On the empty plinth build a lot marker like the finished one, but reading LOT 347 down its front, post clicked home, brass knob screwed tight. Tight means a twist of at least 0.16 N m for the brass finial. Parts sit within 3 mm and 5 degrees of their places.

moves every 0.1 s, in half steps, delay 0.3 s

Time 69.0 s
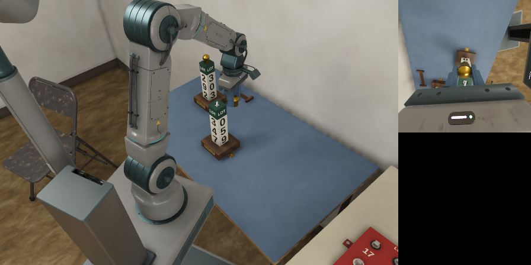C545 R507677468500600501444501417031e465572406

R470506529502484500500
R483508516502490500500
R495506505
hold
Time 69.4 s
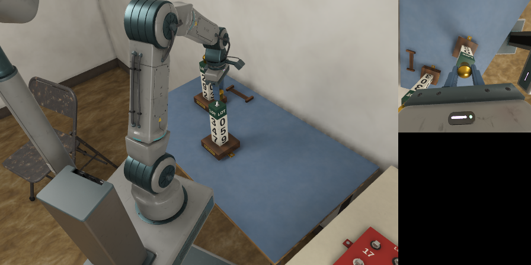C545 R497678477500600500459500409031e465572410

hold
hold
R500500500
hold
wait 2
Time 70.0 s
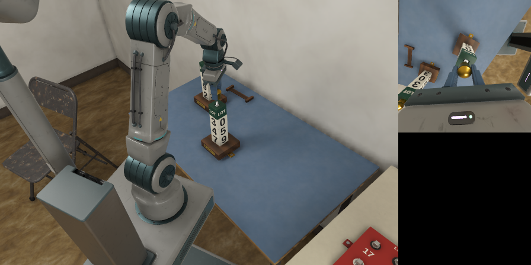C545 R496679479500600501461501408031e465573411

R499512498
R495524495498500501500
R497524497
R498518500
R500516498
R500516498500504500500
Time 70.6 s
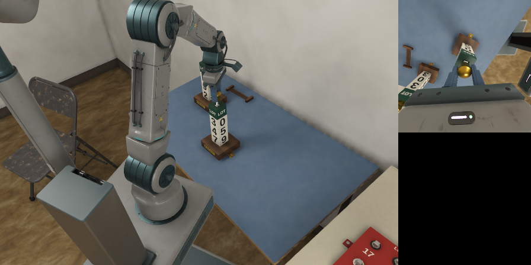C545 R495682478499600500461500408031e466574413

R500512500500524500500
R500504500500550500500
R500502500500578500500
R500502500498596500500
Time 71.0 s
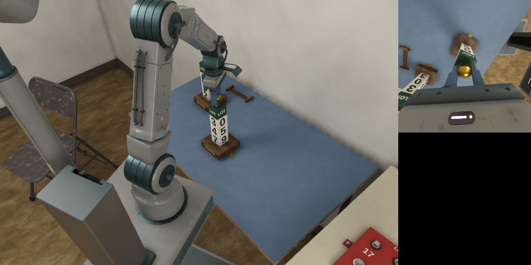C545 R495686478499600500459500409031e467574414

R500502498498602500500
R499502498500604500500
R499502498500606500500
R499502498498606501500e482502514
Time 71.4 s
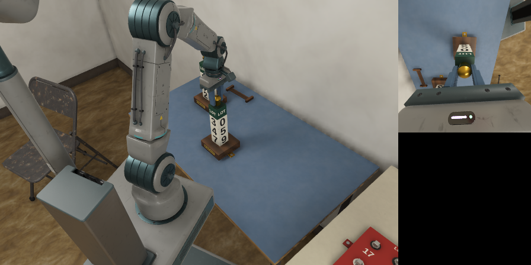C545 R495686478500600500415500447031e464574415

R499502498498606501500
R497502497498604501500
R497502497500604502500
R496502499500606502500
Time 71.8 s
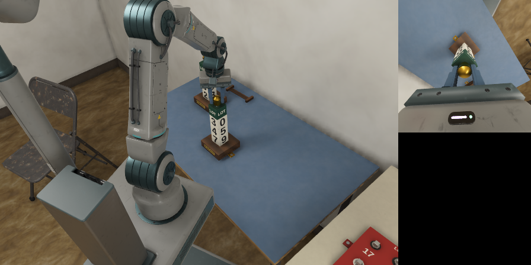C545 R495686478499600500401499510031e462574417

R496502499500606502500
R494502499500606502500
R494502500500604502500
R494502500500604502500
